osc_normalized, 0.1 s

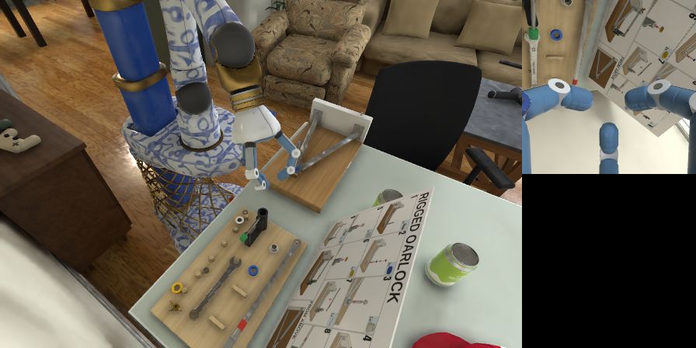R 465 -248 1017, 48 -29 -83, 81 -23 54, 32, tips 0 -24 133, 21 12 133, -21 12 133. Base. Camera 606 -550 1407, -32 59 -74, 87 49 2

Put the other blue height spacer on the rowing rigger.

[0.010, -0.079, -0.121, 0.038, 0.101, 0.008, 0.56, 0.000, 0.000, 0.000, 0.000, 0.000, 0.000, 0.000, 0.000, 0.000, 0.000, 0.000, 0.000]
